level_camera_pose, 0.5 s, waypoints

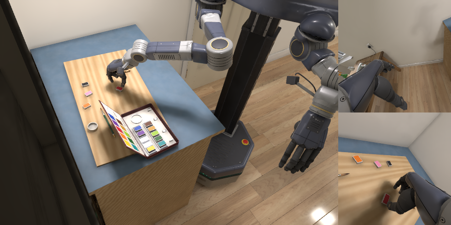R -170 831 861, 0 100 0, -90 0 44, 26, tips 15 19 125, 15 75 126, 6 44 75, -10 40 66, -21 39 60. L 402 630 408, 0 100 0, 51 0 86, 96, tips 15 12 123, 21 -106 124, 4 -106 125, -13 -107 122, -28 -104 102. Base. Camera 877, 6 76 64, 100 -8 0
R457708465500600500410500544026t500500500i500500500m500500500r500500500l500500500 L600658352500600500551500586096t500500500i500500500m500500500r500500500l500500500 B500500500

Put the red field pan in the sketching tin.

R459707463500600500409500541025
